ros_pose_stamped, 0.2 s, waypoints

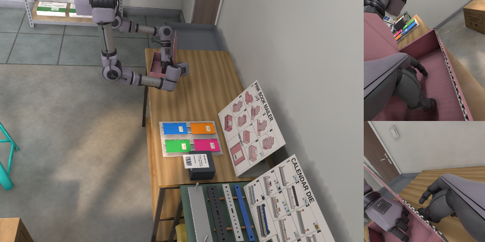R 444 -69 927, -17 80 -57, 98 21 0, 2, tips 15 35 124, 22 59 126, 5 44 74, -11 40 66, -27 38 59. L 383 41 817, -1 1 -100, -5 100 1, 38, tips 15 -8 124, 23 -80 125, 5 -43 74, -11 -40 66, -27 -38 60. Base. Camera 60 -1477 2039, 22 64 -73, 97 -17 14
right_pose: {position: {x: 0.4437, y: -0.0689, z: 0.9266}, orientation: {x: -0.559, y: -0.689, z: -0.292, w: 0.359}}
right_gripper: {position: 0.0018}
right_thumb: {thumb_x: 0.0151, thumb_y: 0.0346, thumb_z: 0.1242}
right_index: {index_x: 0.0215, index_y: 0.0592, index_z: 0.1258}
right_middle: {middle_x: 0.0050, middle_y: 0.0436, middle_z: 0.0739}
right_ring: {ring_x: -0.0113, ring_y: 0.0403, ring_z: 0.0661}
right_little: {little_x: -0.0271, little_y: 0.0377, little_z: 0.0594}
left_pose: {position: {x: 0.3831, y: 0.0412, z: 0.8172}, orientation: {x: 0.025, y: -1.000, z: -0.003, w: 0.003}}
left_gripper: {position: 0.0382}
left_thumb: {thumb_x: 0.0155, thumb_y: -0.0082, thumb_z: 0.1243}
left_index: {index_x: 0.0235, index_y: -0.0796, index_z: 0.1252}
left_middle: {middle_x: 0.0050, middle_y: -0.0432, middle_z: 0.0742}
left_ring: {ring_x: -0.0113, ring_y: -0.0400, ring_z: 0.0659}
left_little: {little_x: -0.0271, little_y: -0.0379, little_z: 0.0597}
base: {forward: 0.0000, left: 0.0000, turn_left: 0.000}

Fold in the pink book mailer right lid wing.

right_pose: {position: {x: 0.4431, y: -0.0692, z: 0.9258}, orientation: {x: -0.559, y: -0.688, z: -0.291, w: 0.359}}
right_gripper: {position: 0.0067}
right_thumb: {thumb_x: 0.0149, thumb_y: 0.0297, thumb_z: 0.1244}
right_index: {index_x: 0.0220, index_y: 0.0611, index_z: 0.1259}
right_middle: {middle_x: 0.0050, middle_y: 0.0436, middle_z: 0.0741}
right_ring: {ring_x: -0.0114, ring_y: 0.0400, ring_z: 0.0660}
right_little: {little_x: -0.0271, little_y: 0.0377, little_z: 0.0596}
left_pose: {position: {x: 0.3798, y: 0.0474, z: 0.8076}, orientation: {x: 0.024, y: -0.999, z: -0.022, w: 0.002}}
left_gripper: {position: 0.0358}
left_thumb: {thumb_x: 0.0155, thumb_y: -0.0052, thumb_z: 0.1243}
left_index: {index_x: 0.0225, index_y: -0.0692, index_z: 0.1251}
left_middle: {middle_x: 0.0050, middle_y: -0.0434, middle_z: 0.0739}
left_ring: {ring_x: -0.0114, ring_y: -0.0400, ring_z: 0.0660}
left_little: {little_x: -0.0271, little_y: -0.0379, little_z: 0.0598}
base: {forward: 0.0000, left: 0.0001, turn_left: 0.000}
